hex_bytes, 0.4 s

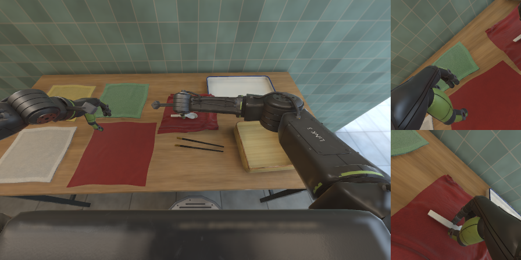R -56 556 448, 1 100 2, -1 -2 100, 3, tips 15 33 125, 16 58 126, 6 45 63, -10 43 56, -22 42 51. L -354 446 328, 0 100 0, 0 0 -100, 55, tips 15 -12 124, 24 -82 125, 7 -82 125, -10 -40 66, -21 -39 60. Base. Head 0 57. Camera 586, 0 84 54, 100 0 0

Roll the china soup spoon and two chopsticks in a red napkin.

80A7FE82180F80D7F2FFF8008008008008008008008008008008008008008008008008008008008008006E9800800800800800800800800800800800800800800800800800800800800
